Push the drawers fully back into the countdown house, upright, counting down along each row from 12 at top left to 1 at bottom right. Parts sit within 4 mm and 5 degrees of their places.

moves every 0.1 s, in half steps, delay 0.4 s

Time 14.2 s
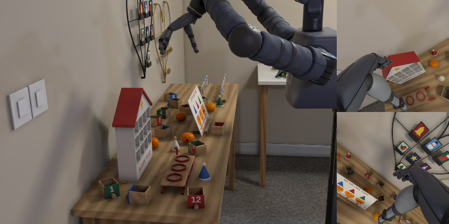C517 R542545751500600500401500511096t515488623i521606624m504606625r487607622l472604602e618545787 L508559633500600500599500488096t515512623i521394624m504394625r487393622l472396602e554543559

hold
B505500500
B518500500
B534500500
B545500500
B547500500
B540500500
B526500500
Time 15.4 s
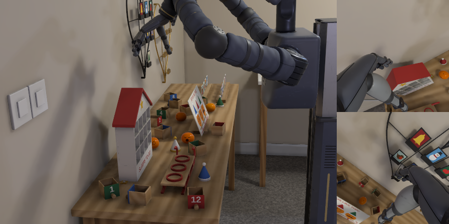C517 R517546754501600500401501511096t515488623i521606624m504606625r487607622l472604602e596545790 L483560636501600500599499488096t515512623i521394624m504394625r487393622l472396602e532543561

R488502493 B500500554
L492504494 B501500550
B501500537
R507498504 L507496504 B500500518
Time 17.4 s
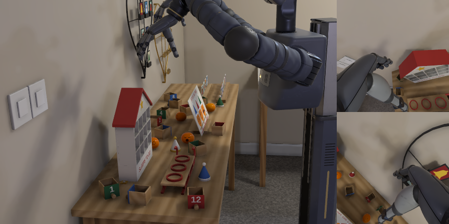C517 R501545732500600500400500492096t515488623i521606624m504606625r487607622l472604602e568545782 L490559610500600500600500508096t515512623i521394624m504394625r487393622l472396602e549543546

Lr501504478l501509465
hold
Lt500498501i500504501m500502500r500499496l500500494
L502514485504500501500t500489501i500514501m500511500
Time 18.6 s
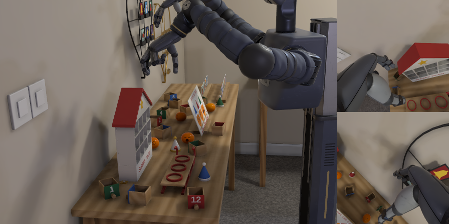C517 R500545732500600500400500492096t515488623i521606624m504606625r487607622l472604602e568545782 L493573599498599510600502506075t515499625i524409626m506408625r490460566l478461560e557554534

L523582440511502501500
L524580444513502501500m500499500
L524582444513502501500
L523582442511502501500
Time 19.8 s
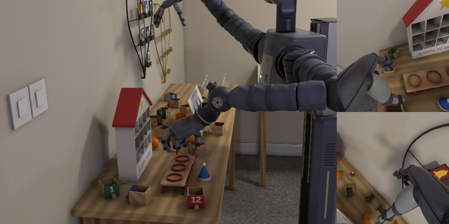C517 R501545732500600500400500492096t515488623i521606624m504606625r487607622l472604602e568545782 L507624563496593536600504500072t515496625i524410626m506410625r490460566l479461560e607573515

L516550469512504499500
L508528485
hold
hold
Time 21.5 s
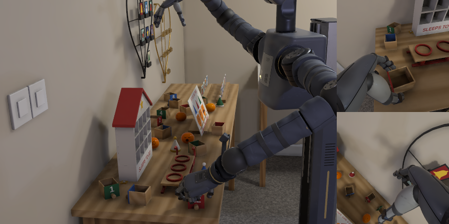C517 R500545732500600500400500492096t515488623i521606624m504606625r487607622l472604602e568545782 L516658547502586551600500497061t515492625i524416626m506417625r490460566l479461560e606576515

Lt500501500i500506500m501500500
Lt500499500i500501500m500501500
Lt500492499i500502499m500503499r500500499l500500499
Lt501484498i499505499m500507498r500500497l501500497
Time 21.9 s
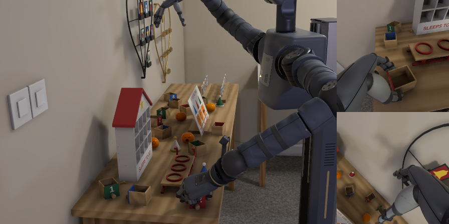C517 R501545732500600500400500492096t515488623i521606624m504606625r487607622l472604602e568545782 L516660547502586551600500497049t515487625i524422626m506423625r490460566l479461560e606576515

L500496500t501481497i499508498m500509497
L496482501502496499500r500500497
L492466500502490499500t501482497i499510498m500510497r500500497l501500497
L484450500502478499500i499509499m500510498
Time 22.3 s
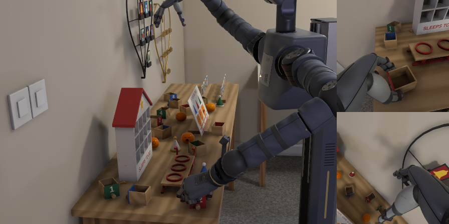C517 R501545732500600500400500492096t515488623i521606624m504606625r487607622l472604602e568545782 L516659547502586551600500497047t515487624i524424625m506424625r490460566l479461559e606576515

L478440502502470499500r500500497
L473436507502468499500r500500497l500500498
L472440512501468498500
L469442515501468498500r500499497l500499498
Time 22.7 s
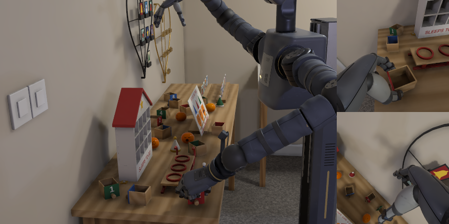C517 R500545732500600500400500492096t515488623i521606624m504606625r487607622l472604602e568545782 L515654547499585552600500502046t515485624i524425625m507425625r490460562l479461556e607575515

L466444520504468499500
L464446529504466499500
L464448535502464499500r499499498l500499499
L466450543502462499500
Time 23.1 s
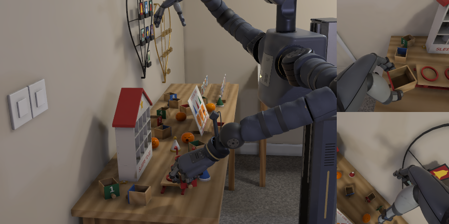C517 R501545732500600500400500492096t515488623i521606624m504606625r487607622l472604602e568545782 L509643549489585551597499523046t515485624i524425625m507425625r491460559l479461554e611573515

L468456548502462499500
Re500500500 L470464556502464501500e438508503
L474470563503464503500r500498499l500499499
L477474567503464503500
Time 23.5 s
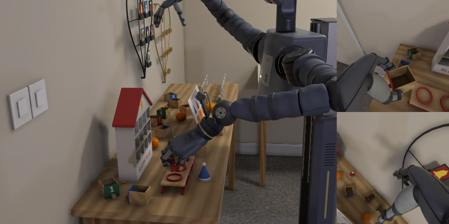C517 R501545732500600500400500492096t515488623i521606624m504606625r487607622l472604602e568545782 L500629556475584548587497549046t515485624i524425625m507425625r490459557l479460552e608573515

L480484572503464503500
L481488574501464504500
L482492576501464504500
L485494573502464506500e386516554
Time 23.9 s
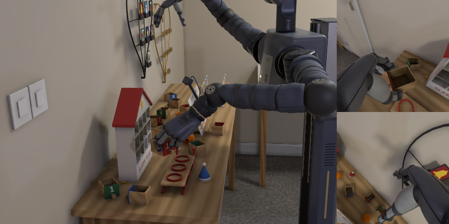C517 R501545732500600500400500492096t515488623i521606624m504606625r487607622l472604602e568545782 L494622566464583542573498569046t515485624i524425625m507425625r490458556l479459551e595575516

L486496570500464506500e388514566
L485498564499464504500e396518574
L485500558501466502500e409516577
L485502544501472502500
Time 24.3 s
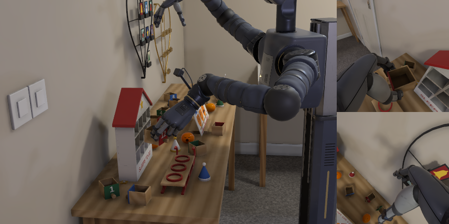C517 R500545732500600500400500492096t515488623i521606624m504606625r487607622l472604602e568545782 L489619584450581530549498587046t515485624i524425625m507425625r490457556l478458551e572580523

L485500529499480502500
L492500515
L499500502500498500500
L501500498
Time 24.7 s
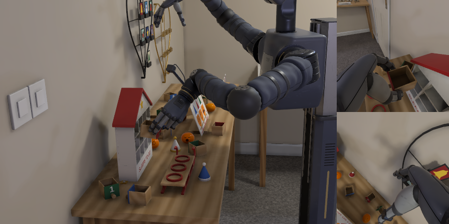C517 R500546733500600500400500492096t515488623i521606624m504606625r487607622l472604602e568545782 L485618597441579516525500597046t515485624i524425625m507425625r490457556l478458551e550583538

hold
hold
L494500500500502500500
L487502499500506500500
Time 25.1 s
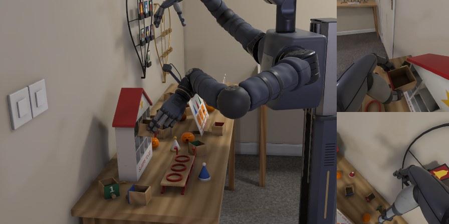C517 R500545732500600500400500492096t515488623i521606624m504606625r487607622l472604602e568545782 L484618599440579511519500598046t515485624i524425625m507425625r490457556l478458551e544584545

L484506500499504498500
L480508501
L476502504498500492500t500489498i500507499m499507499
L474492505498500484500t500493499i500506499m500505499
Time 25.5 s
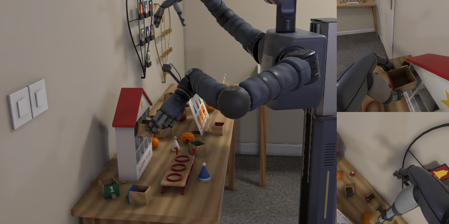C517 R500545733500600500400500492096t515488623i521606624m504606625r487607622l472604602e568545782 L483619599440579512519500598046t515485624i524425625m507425625r490457556l478458551e544584545

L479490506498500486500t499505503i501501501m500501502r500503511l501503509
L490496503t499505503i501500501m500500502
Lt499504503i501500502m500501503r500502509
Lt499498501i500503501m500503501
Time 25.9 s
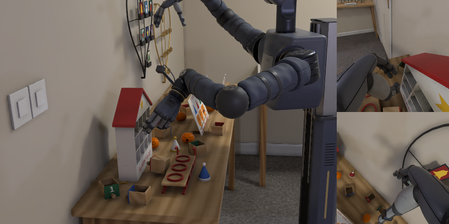C517 R500545732500600500400500492096t515488623i521606624m504606625r487607622l472604602e568545782 L478619600444582512521500598016t516466621i523435624m506436623r490457556l478458551e543584546

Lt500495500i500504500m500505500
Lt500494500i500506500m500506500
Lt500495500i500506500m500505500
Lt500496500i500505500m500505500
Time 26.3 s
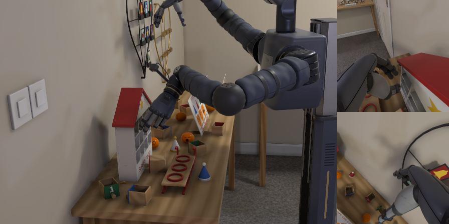C517 R501545732500600500400500492096t515488623i521606624m504606625r487607622l472604602e568545782 L476619600448584511521500598018t515470624i524437625m506438626r490460566l479461559e541583548

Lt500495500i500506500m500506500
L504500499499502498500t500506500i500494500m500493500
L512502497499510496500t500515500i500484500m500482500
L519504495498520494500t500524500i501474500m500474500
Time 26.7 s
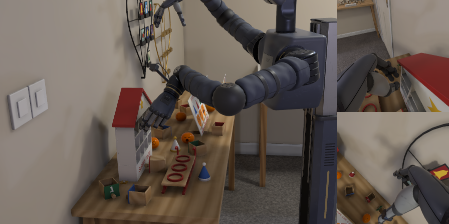C517 R500545733500600500400500492096t515488623i521606624m504606625r487607622l472604602e568545782 L476619600447584511521500598006t515464625i524443626m506444626r490460566l479461559e541583548

L521506494498528492500t500527500i500474500m500474500
L521508492495534491500i500482500m500482500
L519508493495536491500
L517508495493536491500
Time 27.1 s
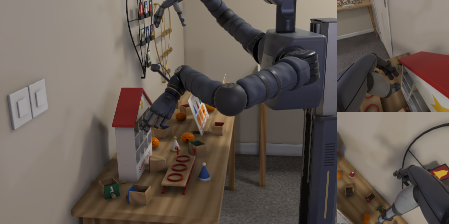C517 R500546733500600500400500492096t515488623i521606624m504606625r487607622l472604602e568545782 L478619600450585514526500597021t515471625i524435626m506435626r490460566l479461559e542583547

L517506495494536493500e533484468
L517506495494536493500
L517508495492536494500
L516508498490534494500
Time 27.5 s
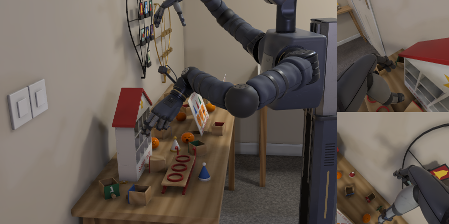C517 R501545732500600500400500492096t515488623i521606624m504606625r487607622l472604602e568545782 L483621599460589522549500587065t515493625i524413626m506413626r490460566l479461559e549582539

L516508498491534496500
L514506498491536496500
L515506500491536496500
L513506501491534496500
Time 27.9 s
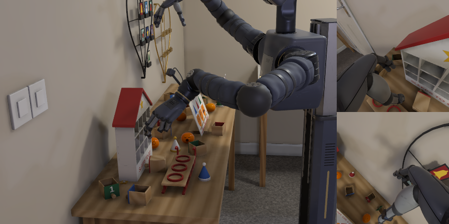C517 R501545732500600500400500492096t515488623i521606624m504606625r487607622l472604602e568546782 L487623598471592526571502570066t515494625i524413626m506413626r490460566l479461559e556580533

L511506501489534497500
L509506502489536499500
L507506504489536499500e514488492
L507506504489534499500
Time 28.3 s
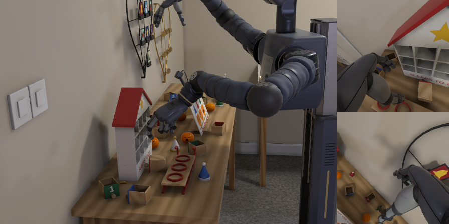C517 R501545732500600500400500492096t515488623i521606624m504606625r487607622l472604602e568546782 L490624598481595526587505549066t515494625i524413626m506413626r490460566l479461559e562579528

L506504507489534499500
L504506507488534501500
L500504508488534501500
L500504508490534501500
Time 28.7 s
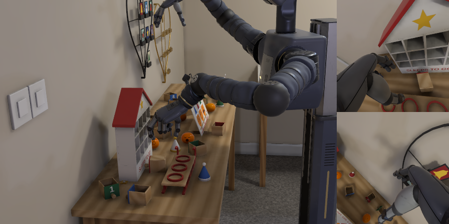C517 R501545732500600500400500492096t515488623i521606624m504606625r487607622l472604602e568546782 L492626599489597521597506523066t515494625i524413626m506413626r490460566l479461559e566577526

L499504511488536501500
L499506511488536501500
L497506511488534501500
L497506511488534503500e490490507
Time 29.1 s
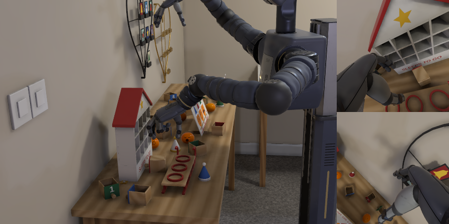C517 R501545732500600500400500492096t515488623i521606624m504606625r487607622l472604602e568546782 L493627600493599515600508497066t515494625i524413626m506413626r490460566l479461559e567576525

L495506514488534503500
L495506514488534503500
L495508514489536505500
L494508514489536505500
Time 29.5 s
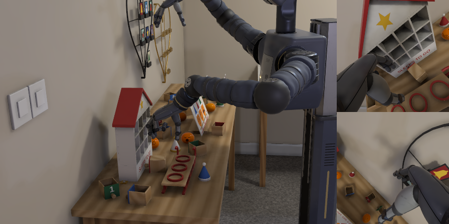C517 R501545732500600500400500492096t515488623i521606624m504606625r487607622l472604602e568546782 L493628602495600507595507470066t515494625i524413626m506413626r490460566l479461559e566576526

L494508514491534505500
L492510515491534505500
L492510515489536505500
L494510514490536507500
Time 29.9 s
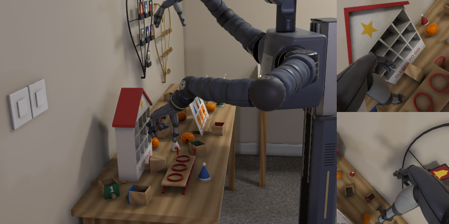C517 R501546733500600500400500492096t515488623i521606624m504606625r487607622l472604602e568545782 L492630605493600501585506448066t515494625i524413626m506413626r490460566l479461559e564574527

L494512514492534508500
L494514514491534507500e484498511
L494514514492534508500e483500513
L494514514494536508500e486502510
